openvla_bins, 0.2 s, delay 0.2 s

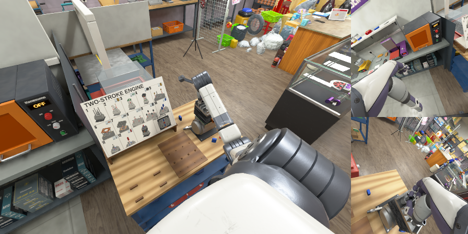R 142 -90 872, -1 68 73, 44 -66 62, 1, tips 16 35 106, 19 58 108, 6 44 64, -10 41 57, -21 41 52. L -575 320 114, 12 58 80, 70 52 -49, 96, tips 15 12 123, 21 -106 124, 4 -106 125, -13 -107 122, -28 -104 102. Base. Head -44 47. Camera 817, 0 -68 -73

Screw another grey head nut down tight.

127 128 128 128 183 186 0 128 128 128 128 128 128 128 128 128 128 128 128 128 128 128 128 128 128 128 128 128 255 128 128 128 128 128 128 128 128 128 128 128 128 128 128 128 128 128 128 128 128
